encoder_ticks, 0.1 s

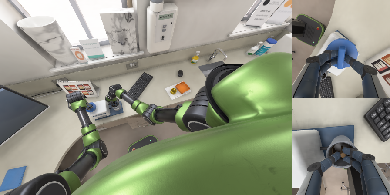R joints -25 21 68 35 -68 117, 559 66 100, 0 0 -100, -16 -99 0, 4, tips 0 -10 145, 12 11 146, -12 11 146. L joints 2 12 96 -13 -73 -159, 592 257 188, -5 -2 -100, 92 38 -5, 11, tips 0 14 145, 12 -14 146, -12 -14 146. Torso joints 833. Base. Head -27 62. Camera 92 -28 949, 41 -21 -89, -45 -89 0
1763,2291,2817,2444,1275,3376,4,0,-10,145,12,11,146,-12,11,146,2065,2187,3138,1899,1217,236,11,0,14,145,12,-14,146,-12,-14,146,833,0,0,2048,1741,2756

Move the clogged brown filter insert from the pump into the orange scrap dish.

1762,2286,2872,2434,1234,3407,0,0,-6,143,12,9,145,-12,8,145,2065,2187,3138,1899,1217,236,0,0,0,139,12,-3,142,-12,-3,142,833,0,0,2048,1741,2756
